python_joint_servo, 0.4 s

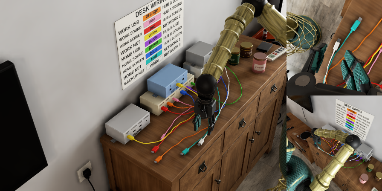R joints 121 6 74 115 -64 -67 -2, 476 213 91, -2 2 -100, 98 19 -1, 50. Torso joints 560. Camera -135 1241 1211, 54 -57 -62, -76 -65 -6
arm.servo_j([2.114, 0.105, 1.299, 2.001, -1.117, -1.166, -0.035])
arm.gripper.move(0.050)
torso.move(0.560)

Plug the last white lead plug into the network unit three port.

arm.servo_j([2.084, 0.081, 1.231, 2.017, -1.186, -1.109, 0.050])
arm.gripper.move(0.019)
